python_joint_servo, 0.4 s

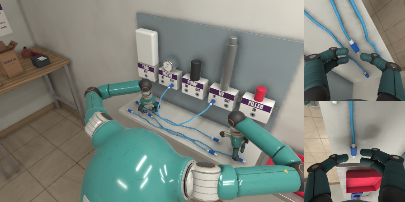R joints 75 72 -49 123 78 -103 62, 433 -274 41, 9 -20 -98, 100 6 8, 25, tips 0 -22 129, 12 20 130, -12 20 131. L joints 65 73 -37 120 73 -98 12, 467 285 41, 19 8 -98, -70 71 -7, 25, tips 0 22 130, 12 -20 130, -12 -20 130. Torso joints 433. Base. Camera -338 -351 902, 63 48 -60, 58 -82 -5
right.servo_j([1.313, 1.263, -0.862, 2.148, 1.360, -1.802, 1.088])
right.gripper.move(0.025)
right.move_thumb(0.000, -0.022, 0.129)
right.move_index(0.012, 0.020, 0.130)
right.move_middle(-0.012, 0.020, 0.131)
left.servo_j([1.139, 1.269, -0.650, 2.093, 1.280, -1.711, 0.209])
left.gripper.move(0.025)
left.move_thumb(0.000, 0.022, 0.130)
left.move_index(0.012, -0.020, 0.130)
left.move_middle(-0.012, -0.020, 0.130)
torso.move(0.433)
base.move(0.000, 0.000, 0.000)

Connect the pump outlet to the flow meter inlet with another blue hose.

right.servo_j([1.324, 1.273, -0.884, 2.148, 1.366, -1.790, 1.107])
right.move_middle(-0.012, 0.021, 0.130)
left.servo_j([1.142, 1.265, -0.656, 2.095, 1.272, -1.722, 0.224])
left.move_index(0.012, -0.021, 0.131)
left.move_middle(-0.012, -0.021, 0.130)
